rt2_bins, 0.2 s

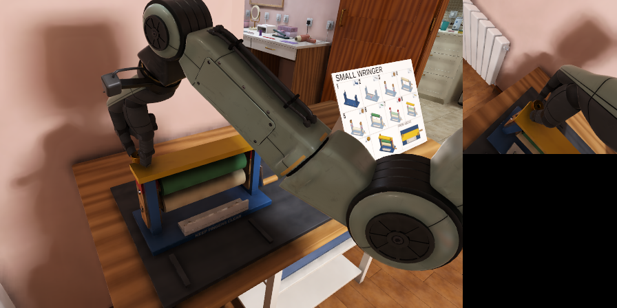R 701 276 196, 0 0 -100, 97 25 0, 13, tips 20 33 149, 21 76 150, 8 54 86, -13 50 77. Base. Camera 219 388 474, 71 -48 -51, -55 -84 2

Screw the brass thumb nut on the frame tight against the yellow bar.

0 128 128 128 128 128 128 213 127 120 129 127 136 129 128 128 128 128 128 128 128 128 128
